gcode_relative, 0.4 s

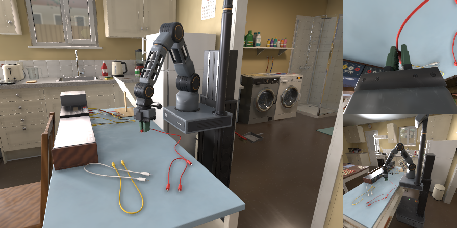R 393 171 104, 0 1 -100, -55 83 1, 11. Base. Camera 704 1126 472, -41 -87 -28, -90 43 1

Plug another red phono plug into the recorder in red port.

G91 G1 X43.6 Y-99.7 Z-6.4 A-0.1 B0.2 C-9.6 S0.5
